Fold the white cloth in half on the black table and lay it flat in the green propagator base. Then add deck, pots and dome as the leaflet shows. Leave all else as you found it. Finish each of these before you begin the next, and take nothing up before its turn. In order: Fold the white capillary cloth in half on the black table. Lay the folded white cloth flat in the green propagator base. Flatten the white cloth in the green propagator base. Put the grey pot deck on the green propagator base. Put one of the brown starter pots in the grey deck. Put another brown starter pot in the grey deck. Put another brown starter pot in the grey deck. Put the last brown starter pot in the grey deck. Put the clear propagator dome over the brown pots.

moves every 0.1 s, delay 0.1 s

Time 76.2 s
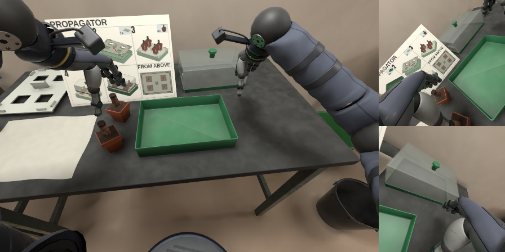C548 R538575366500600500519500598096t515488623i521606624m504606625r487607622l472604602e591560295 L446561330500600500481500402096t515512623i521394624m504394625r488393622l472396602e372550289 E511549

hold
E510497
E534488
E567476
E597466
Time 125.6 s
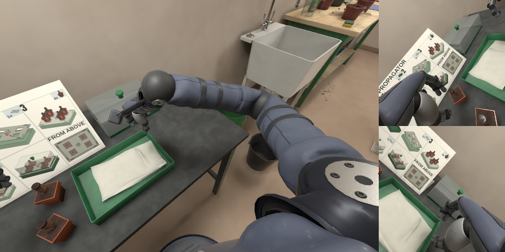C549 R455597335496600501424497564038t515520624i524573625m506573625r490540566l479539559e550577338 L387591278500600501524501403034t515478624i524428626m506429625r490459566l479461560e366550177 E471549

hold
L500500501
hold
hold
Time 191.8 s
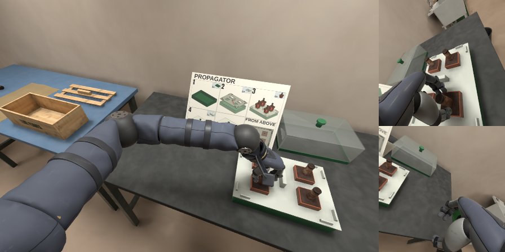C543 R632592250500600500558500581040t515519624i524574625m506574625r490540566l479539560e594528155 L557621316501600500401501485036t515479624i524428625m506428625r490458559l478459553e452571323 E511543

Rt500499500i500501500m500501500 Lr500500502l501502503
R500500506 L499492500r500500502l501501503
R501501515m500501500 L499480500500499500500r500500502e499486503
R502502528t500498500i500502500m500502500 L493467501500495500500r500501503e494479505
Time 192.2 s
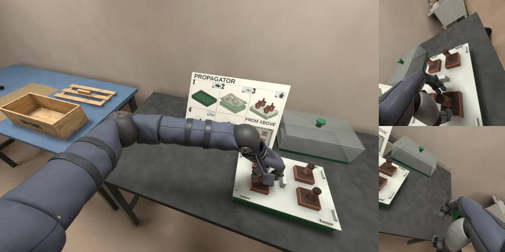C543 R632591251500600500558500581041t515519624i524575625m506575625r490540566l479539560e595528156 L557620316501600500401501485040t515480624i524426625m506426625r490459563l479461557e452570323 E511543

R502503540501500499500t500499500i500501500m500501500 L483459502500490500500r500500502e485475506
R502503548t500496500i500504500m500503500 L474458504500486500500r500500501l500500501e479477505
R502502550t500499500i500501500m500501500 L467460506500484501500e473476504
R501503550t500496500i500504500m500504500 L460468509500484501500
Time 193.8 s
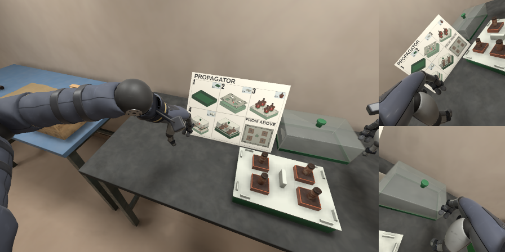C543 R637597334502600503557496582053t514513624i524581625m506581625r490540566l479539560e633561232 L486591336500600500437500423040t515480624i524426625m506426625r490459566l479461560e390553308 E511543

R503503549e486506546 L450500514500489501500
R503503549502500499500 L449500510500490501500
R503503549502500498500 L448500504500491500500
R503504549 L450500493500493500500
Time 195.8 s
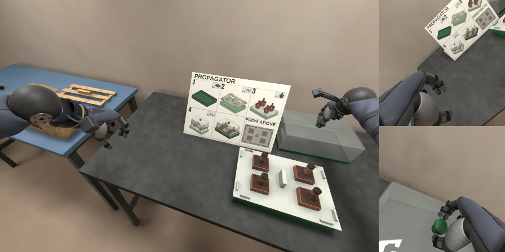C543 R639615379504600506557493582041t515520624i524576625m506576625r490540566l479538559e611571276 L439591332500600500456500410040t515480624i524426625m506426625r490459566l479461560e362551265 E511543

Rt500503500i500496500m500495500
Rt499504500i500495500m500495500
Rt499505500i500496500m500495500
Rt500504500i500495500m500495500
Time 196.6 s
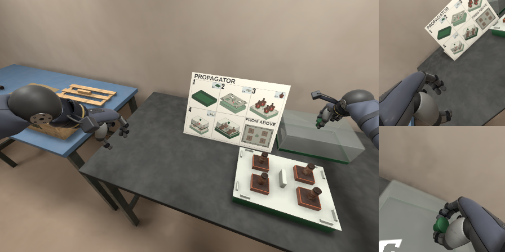C543 R639617379504600506557493582022t515528625i524565625m506564625r490540566l478539560e611571276 L439591332500600500456500410040t515480624i524426625m506426625r490459566l479461560e362551266 E511543

Ri500495500m500495500
Ri500500499m500495500
Rt501508498i499497499m500498499r500500499l500500499
Rt501517495i499494498m500495497r500500497l501500498
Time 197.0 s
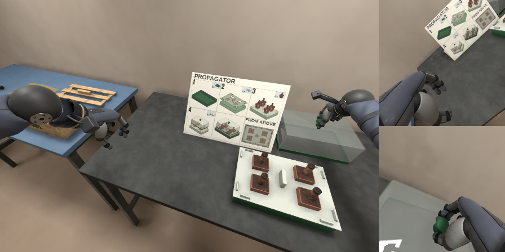C543 R639616379504600506557493582020t515526625i524562625m506559626r490540566l478539560e611571276 L439591332500600500456500410040t515480624i524426625m506426625r490459566l479461560e362551265 E511543

Rt502521494i499491498m499492496l501500497
R501492499t501516496i499492498m499493497r500500497
R503482498t501516496m499492497r500500497l501500497
R504472496t501516495i498491497m500491496r500500497
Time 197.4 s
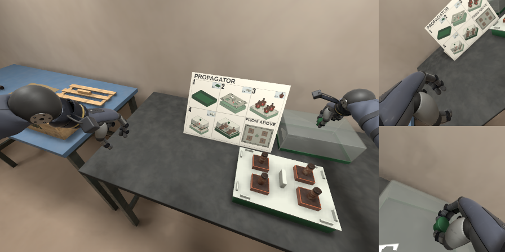C543 R640615378504600506557493582016t515530624i524561625m506560625r490540563l479539557e611571276 L439591332500600500456500410040t515480624i524426625m506426625r490459566l479461560e361551265 E511543

R504465494t502518494i498489496m500490495r500500497l501500498e508485495
R505459492t502521493i498488496m500489495r500500497l500500498e509481495
R505452490l500500498e509479495
R503449486r500501497l500501498
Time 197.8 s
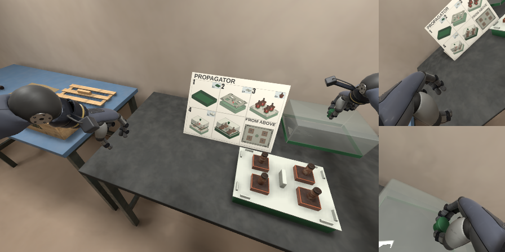C543 R642599376504600506557493582015t515530624i524560625m506559625r491540559l479539554e615565274 L439591332500600500456500410040t515480624i524426625m506426625r490459566l479461560e361551265 E511543

R501449481m499489495
R496456473
R490466464500501500500r499501499l500501499
R485478456
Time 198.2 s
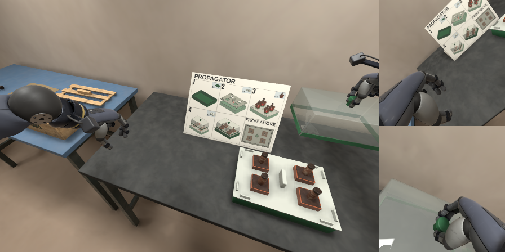C543 R640577363504600506558492581015t515530624i524560625m506559625r490541557l479540552e623557264 L439592332500600500456500410040t515480624i524426625m506426625r490459566l479461560e362551265 E511543

R481489452499501500500
R478496452499502501500r500501499l500501499e518498458
R474499454
R469499457499501501500
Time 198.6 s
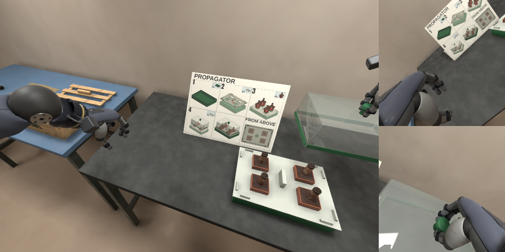C543 R632575345504600506559492580015t515530624i524560625m506559625r490542556l478541551e629557250 L439591332500600500456500410040t515480624i524426625m506426625r490459566l479461560e361551265 E511543

R463499462
R457499469499501501500
R453500475
R450500482
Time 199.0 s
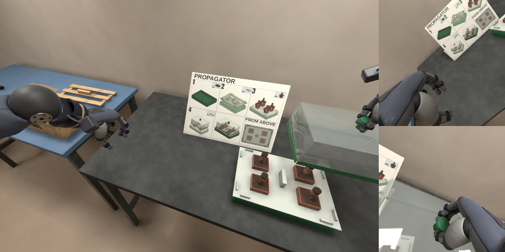C543 R615574330504600506560493579015t515530624i524560625m506559625r490542556l478542551e632557239 L439591332500600500456500410040t515480624i524426625m506426625r490459566l479461560e361551266 E511543

R448500487
R447500489
R447501489e490500531
R452507491e490498529
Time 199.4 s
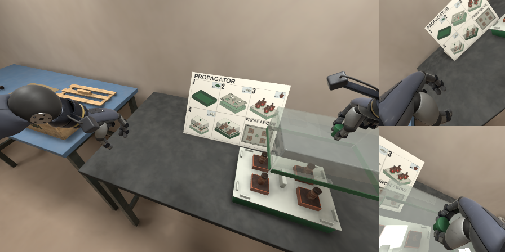C543 R593575323504600506560493579015t515530624i524560625m506559625r490542556l478542551e630558246 L439591332500600500456500410040t515480624i524426625m506426625r490459566l479461560e361551265 E511543

R461517493500500500500e492497521
R475526495
R490533497
R498534499
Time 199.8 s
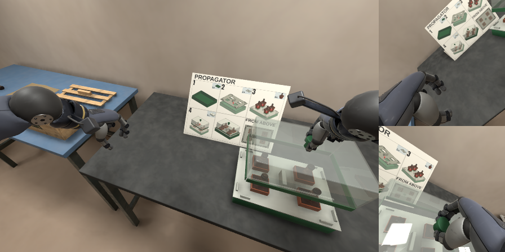C543 R579584320504600506560492579015t515530624i524560625m506559625r490542556l478542551e627559255 L439592332500600500456500410040t515480624i524426625m506426625r490459566l479461560e362551265 E511543

R500527499
R500517499
R499506500
hold
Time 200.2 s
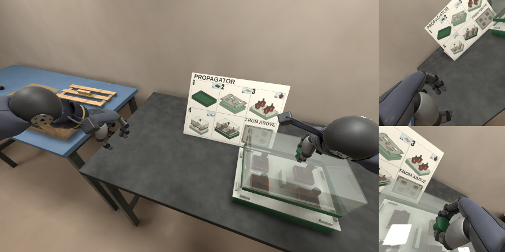C543 R579595320504600506560493579015t515530624i524560625m506559625r490542556l478542551e627564253 L439592332500600500456500410040t515480624i524426625m506426625r490459566l479461560e362551265 E511543

hold
R500500499
R499505498500502498500
R498510498501503496500
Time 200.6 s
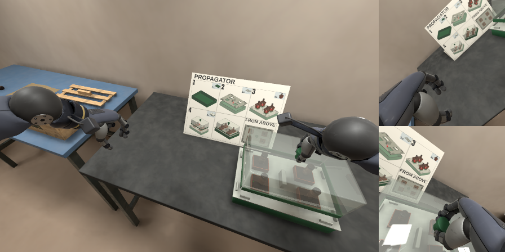C543 R579595320504600506561493579015t515530624i524560625m506559625r490542556l478542551e627564253 L439592332500600500456500410040t515480624i524426625m506426625r490459566l479461560e361551265 E511543

R497513499501502497500
R499514499
R500513499
R500509499
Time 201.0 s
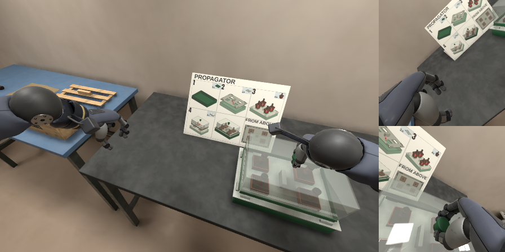C543 R578602320508599506562490577015t515530624i524560625m506559625r490542556l478542551e626567254 L439592332500600500456500410040t515480624i524426625m506426625r490459566l479461560e362551265 E511543

R500505499
hold
hold
hold
Rt502515496i498491497m500491496r500501500
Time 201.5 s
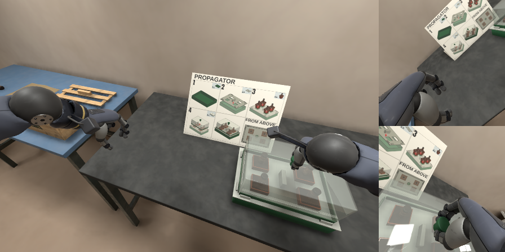C543 R578604320508599506562490577014t515530624i524561625m506559625r490542556l478542551e626568253 L439592332500600500456500410040t515480624i524426625m506426625r490459566l479461560e362551265 E511543

R500499500500500499500t501505499i499497499m500497499
Rt500499500i500501500m500501500r500499500
Rt500498500i500502500m500502500r500499500
Rt500497500i500503500m500503500
Rt500496500i500504500m500504500
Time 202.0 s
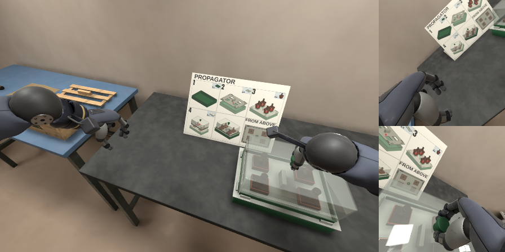C543 R578604320509599506562490577019t515528624i524563626m506561626r490542556l478542551e626568254 L439592332500600500456500410040t515480624i524426625m506426625r490459566l479461560e362551265 E511543

Rt500487500i500514500m500514500r500500503l500499504
Rt500484500i499517499m500518499r500499503l500499503
Rt500488500i499513499r500499507l501498506
Rt500495500i499506500l500499503
